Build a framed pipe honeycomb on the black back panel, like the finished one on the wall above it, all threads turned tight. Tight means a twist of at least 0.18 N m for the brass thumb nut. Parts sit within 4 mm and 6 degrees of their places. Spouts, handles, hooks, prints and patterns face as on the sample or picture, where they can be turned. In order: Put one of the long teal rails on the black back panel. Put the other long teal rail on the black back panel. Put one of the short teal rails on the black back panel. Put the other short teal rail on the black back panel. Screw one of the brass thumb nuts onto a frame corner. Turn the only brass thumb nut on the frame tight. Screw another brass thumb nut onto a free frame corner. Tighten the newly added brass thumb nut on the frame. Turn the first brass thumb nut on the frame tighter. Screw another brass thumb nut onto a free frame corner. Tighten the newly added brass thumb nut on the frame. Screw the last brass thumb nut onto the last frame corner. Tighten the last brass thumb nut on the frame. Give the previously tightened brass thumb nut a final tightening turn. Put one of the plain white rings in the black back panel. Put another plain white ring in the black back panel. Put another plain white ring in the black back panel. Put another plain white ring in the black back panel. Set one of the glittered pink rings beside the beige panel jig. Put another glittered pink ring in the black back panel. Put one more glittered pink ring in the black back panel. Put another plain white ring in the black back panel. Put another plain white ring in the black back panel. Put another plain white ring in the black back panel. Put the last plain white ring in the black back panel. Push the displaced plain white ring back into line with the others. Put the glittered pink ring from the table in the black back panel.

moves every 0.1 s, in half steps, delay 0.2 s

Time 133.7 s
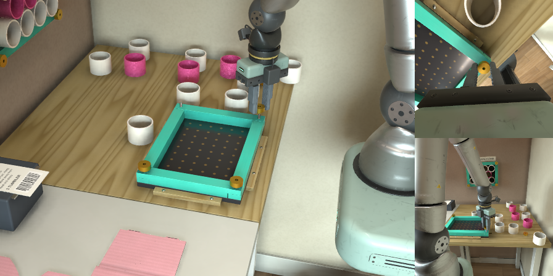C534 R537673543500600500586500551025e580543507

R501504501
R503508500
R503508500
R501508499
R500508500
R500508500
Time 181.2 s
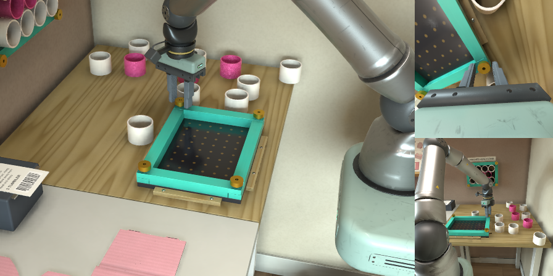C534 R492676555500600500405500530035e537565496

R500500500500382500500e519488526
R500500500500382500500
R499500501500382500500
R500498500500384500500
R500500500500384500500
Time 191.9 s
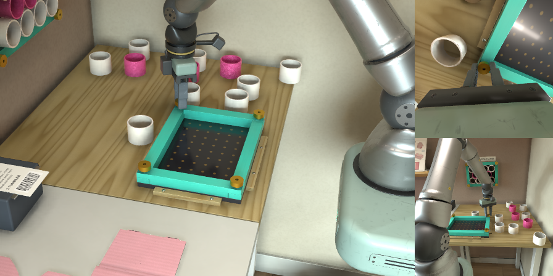C534 R492676555499600500493500400025e547560512

R500502500499616499500e474512464
R499502501500616500500
R499502501500618500500
R499502501500618500500
R500502500500618500500
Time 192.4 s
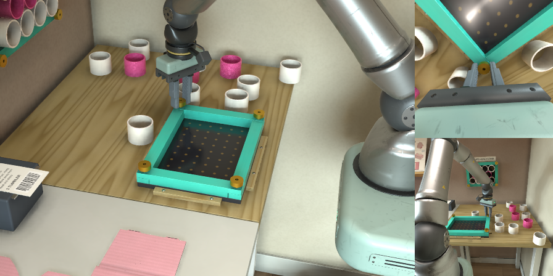C534 R492676555499600500412500452025e541563502

R500502500500618500500
R500502500499618499500
R501502501499618499500
R501502501500616500500
R501502501500616500500e472528463
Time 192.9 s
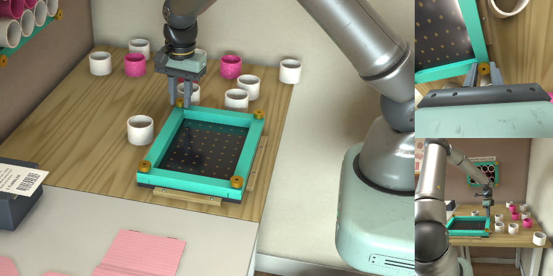C534 R491677555500600500425500566025e535567493

R501502501500618500500
R500502500500618500500
R500502500500618500500
R500502500500598500500
R500502500500552500500
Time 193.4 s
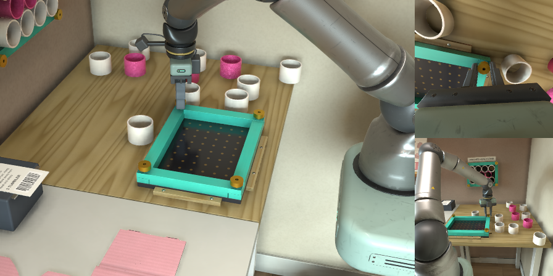C534 R491677555500600500525500597025e528575484

R500502500500516500500
hold
hold
R500500500500500500510
hold
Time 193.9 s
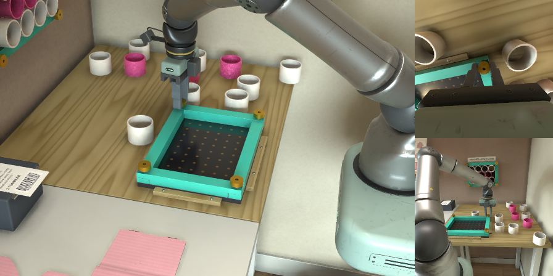C534 R491677555500600500539500592025e526577482

hold
hold
R500502500500482500500
R500502500500438500500
R501500501500402500500e518476525
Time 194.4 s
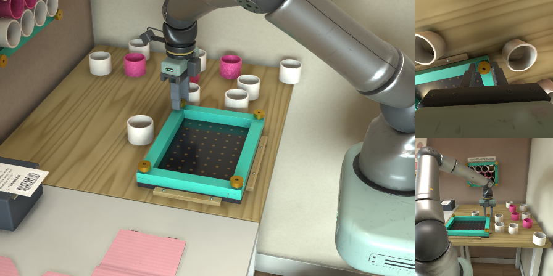C534 R491677555500600500527500596035e527576483

R500498500500390500500
R500500500500388500500
R500500500499388499500
R500498500499388499500
R500498500499388501500
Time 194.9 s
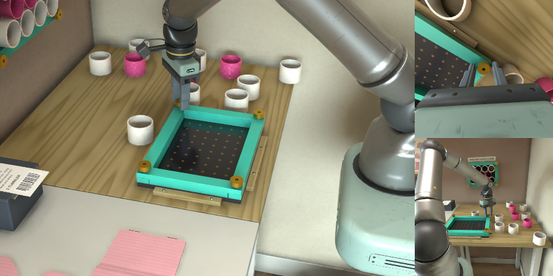C534 R492677555500600500439500579035e532569491

R500500500499386501500
R500500500500386500500e518486528
R500500500500388500500
R500500500500388500500
R500500500500388500500
